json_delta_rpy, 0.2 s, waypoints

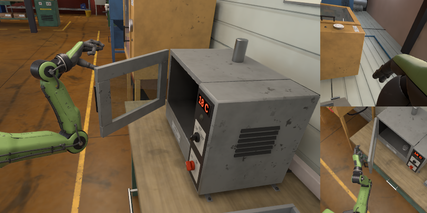R 556 -299 415, 70 -66 -27, 66 45 60, 96, tips 16 -10 124, 23 103 125, 6 104 125, -10 40 66. Camera -162 -827 684, 82 30 -48, 37 -93 5

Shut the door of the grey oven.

{"arm": {"position": {"x": -5.4, "y": -50.1, "z": -0.5}, "rotation": {"roll": 0.5, "pitch": 1.5, "yaw": -6.5}, "thumb": {"thumb_x": -0.2, "thumb_y": -0.9, "thumb_z": -0.1}, "index": {"index_x": 0.1, "index_y": 1.8, "index_z": 0.0}, "middle": {"middle_x": 0.0, "middle_y": 0.2, "middle_z": 0.0}, "ring": {"ring_x": 0.0, "ring_y": -0.1, "ring_z": 0.0}}}
